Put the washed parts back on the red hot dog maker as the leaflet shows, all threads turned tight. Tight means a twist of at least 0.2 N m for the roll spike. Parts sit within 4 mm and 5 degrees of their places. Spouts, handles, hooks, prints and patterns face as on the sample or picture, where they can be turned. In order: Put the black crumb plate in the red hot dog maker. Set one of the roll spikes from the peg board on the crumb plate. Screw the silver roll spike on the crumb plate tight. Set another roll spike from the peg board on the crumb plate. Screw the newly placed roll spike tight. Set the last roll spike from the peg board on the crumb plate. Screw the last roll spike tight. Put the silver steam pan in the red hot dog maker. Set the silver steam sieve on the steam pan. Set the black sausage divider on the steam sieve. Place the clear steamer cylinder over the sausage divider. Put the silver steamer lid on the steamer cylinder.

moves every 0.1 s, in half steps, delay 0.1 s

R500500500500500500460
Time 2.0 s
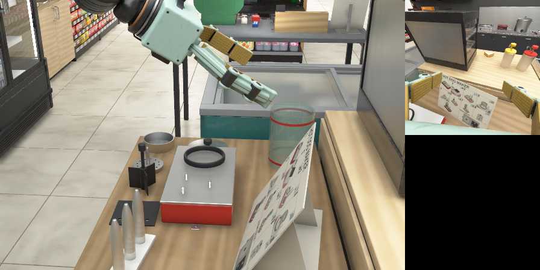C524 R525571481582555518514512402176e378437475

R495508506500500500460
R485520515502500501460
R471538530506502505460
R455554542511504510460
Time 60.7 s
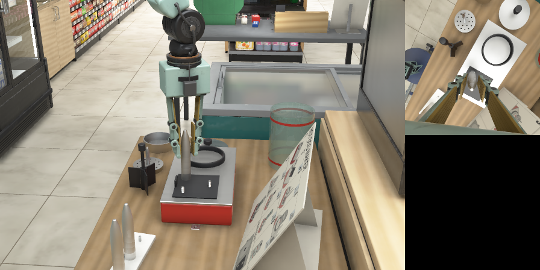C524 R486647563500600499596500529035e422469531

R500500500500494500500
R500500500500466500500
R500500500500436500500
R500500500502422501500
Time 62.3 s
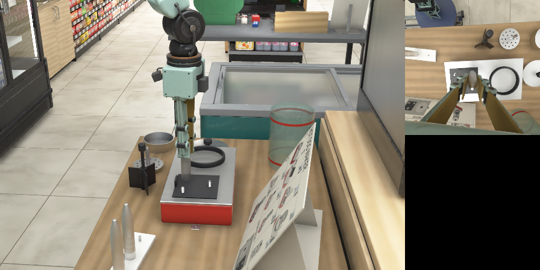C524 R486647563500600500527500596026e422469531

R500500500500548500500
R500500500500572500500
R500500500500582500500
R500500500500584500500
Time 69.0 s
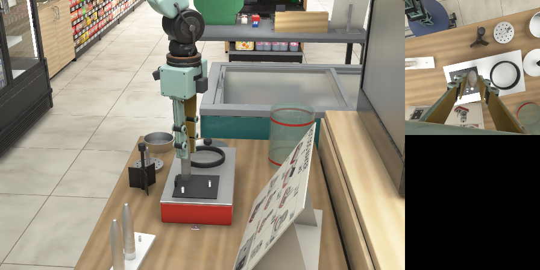C524 R486647563500600500536500593035e421469531

R501500498500418500500
R500500500500418500500
R499500502500418500500
R500500500500416500500
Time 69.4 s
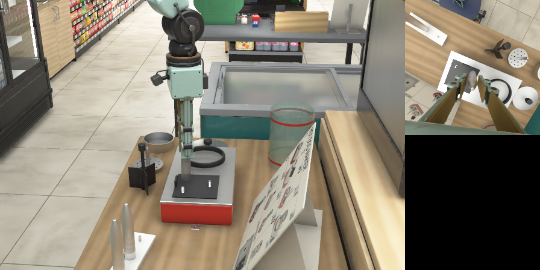C524 R486647563500600500476500597035e421469531

R500500500500416500500
R500500500500418500500
R500500500500418500500
R500500500500432500500
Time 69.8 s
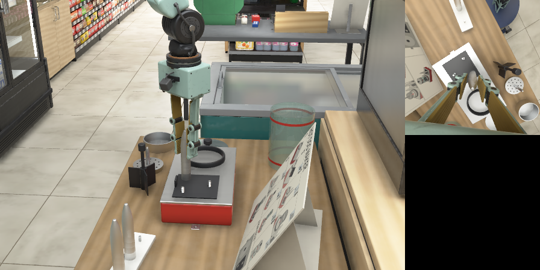C524 R486647563500600500424500565035e421469531

R500500500500464500500
hold
hold
R500500500500502500465
hold
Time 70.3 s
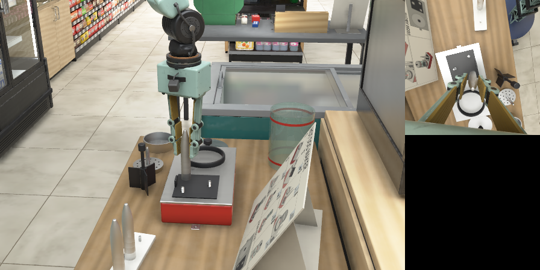C524 R486647563500600500411500545035e421469531

hold
hold
hold
hold
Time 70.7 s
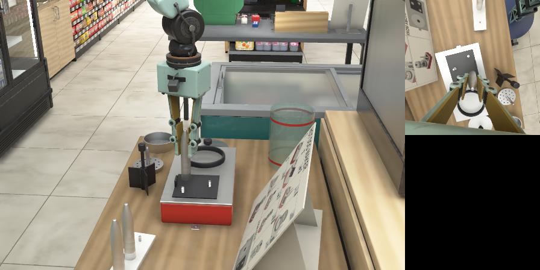C524 R485647564500600500411500545026e421469531

R501500498500516500500
R501500498500548500500
R501500498498574499500
R502500501498584499500
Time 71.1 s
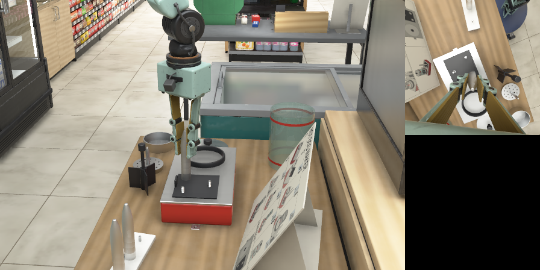C524 R485647563500600500423500564026e422469531

R502500501500586500500
R503500499500584500500
R501500498500584500500
R500500500500584500500
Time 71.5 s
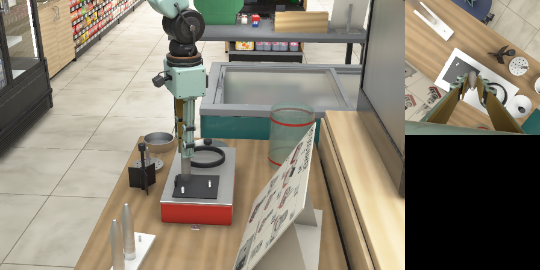C524 R486647563500600500466500594027e422469531

R500500500500584500500
R500500500500584500500
R500500500500584500500
R500500500500586500500
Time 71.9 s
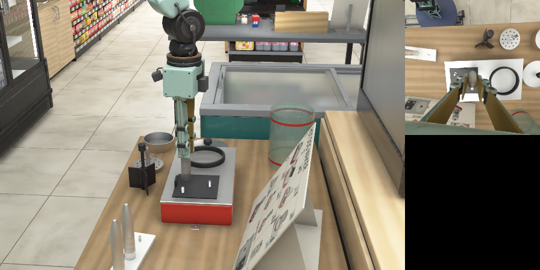C524 R486647563500600499526501596027e422469531

R500500500500584500500
R499500502500584500500
R499500502500584500500
R502500501501586498500
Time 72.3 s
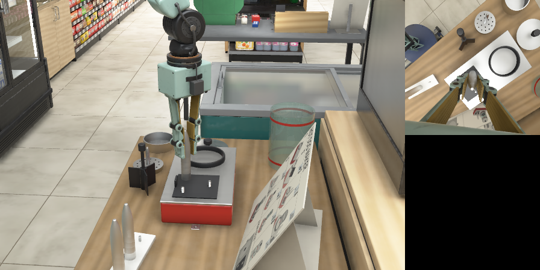C524 R485647563499600500582501557026e422469531

R502500501501584498500
R502500501501584498500
R502500501500584500500
R502500501500584500500
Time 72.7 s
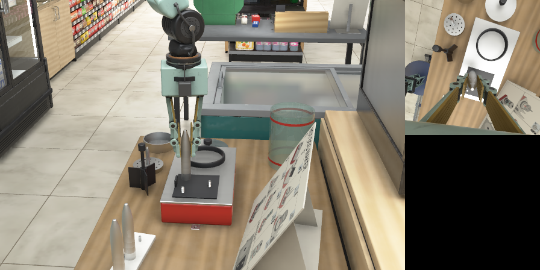C524 R485647563500600500600500499027e421469531

R502500501500580500500
R502500501501572498500
R502500501501558498500
R502500501500544500500
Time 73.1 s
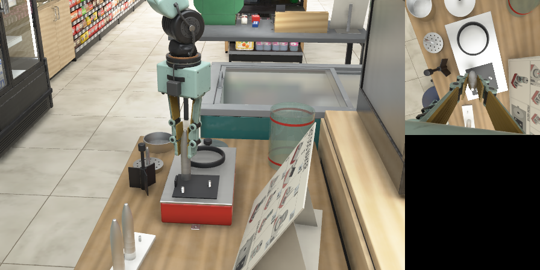C524 R485647563500600500585500447027e422469531

R502500501498530499500
R501500498498520499500
R501500498500516500500
R501500498502514501500
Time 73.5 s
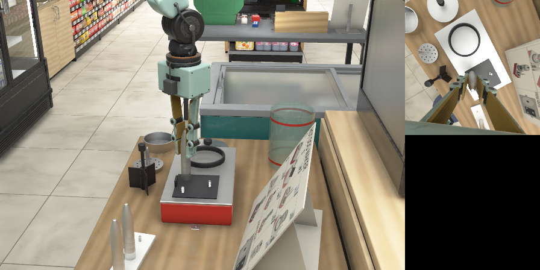C524 R486647564500600500573500432026e421469531

R501500498500512500500
hold
hold
R501500498500502500510
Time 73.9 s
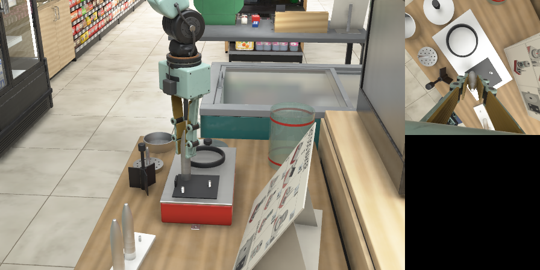C524 R486647564500600500569500427026e422469531

R501500498500502500509
hold
hold
R499500502500498500500
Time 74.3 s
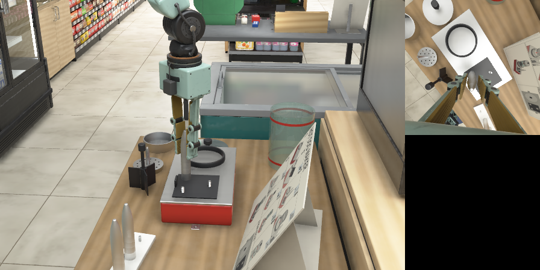C524 R486647563500600500568500427035e422469531

R499500502500488500500
R500500500500480500500
R500500500500484500500
hold
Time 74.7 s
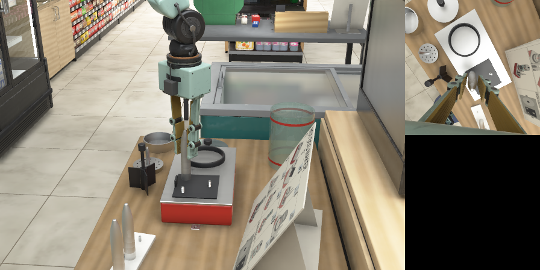C524 R486647563500600500575500433035e422469531

R500500500500498500500
R500500500500500500465
hold
hold
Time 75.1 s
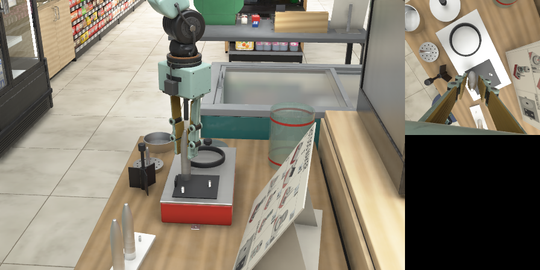C524 R486647563500600500576500435035e422469531

hold
hold
R501500498500504500500
R501500498500510500500
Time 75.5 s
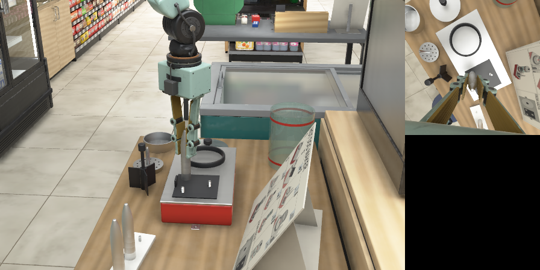C524 R486647564500600500575500434026e422469531

R501500498498514499500
R501500498498516499500
R501500498500512500500
hold
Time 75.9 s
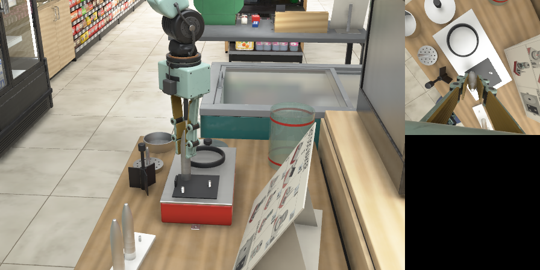C524 R486647563500600500570500428026e421469531

hold
hold
hold
R500500500
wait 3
R500500500500500500500
hold
hold
R500500500500500500515
hold
hold
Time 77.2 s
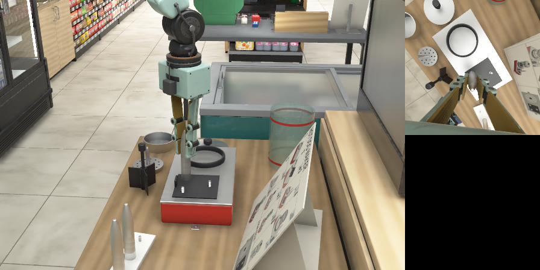C524 R486647563500600500569500428026e422469531

hold
hold
hold
R500500500500486500500
R500500500500460500500
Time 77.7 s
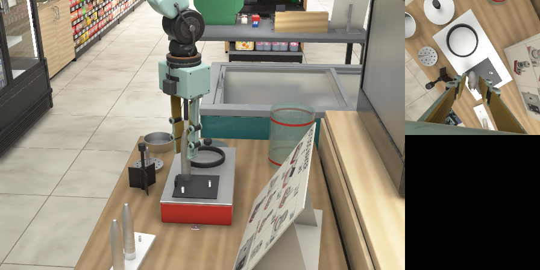C524 R485647564500600500569500428041e422469531

R500500500500438500500
R500500500500430500500
R500500500500428500500
R500500500500430500500
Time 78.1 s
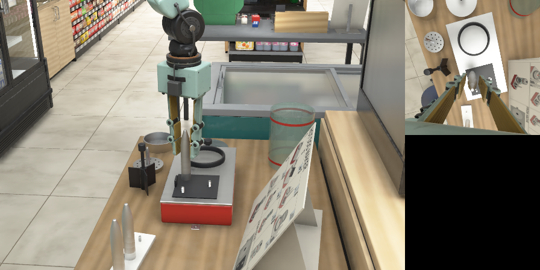C524 R486647564500600500592500460041e422469531

R500500500500500500500
hold
hold
hold
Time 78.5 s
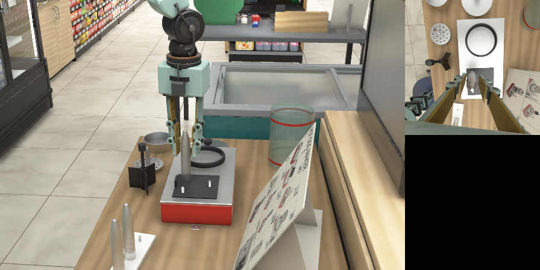C524 R486647564500600500597500474041e422469531

hold
R500500500500500500520
R500500500500504500500
R500500500500506500500
R500500500500508500500
R500500500500508500500
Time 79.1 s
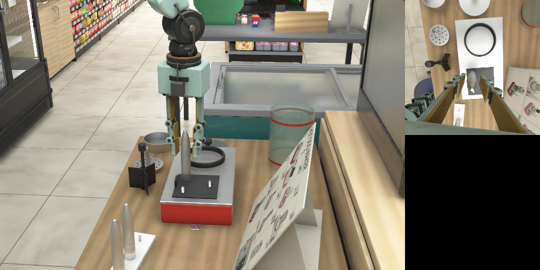C524 R486647564500600500595500470054e422469531

R500500500500508500500
R500500500500508500500
R500500500500508500500
R500500500500508500500
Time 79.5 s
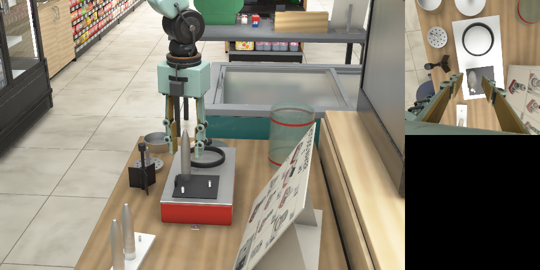C524 R486647564500600500593500464061e422469531

R500500500500508500500
R500500500500506500500
hold
hold
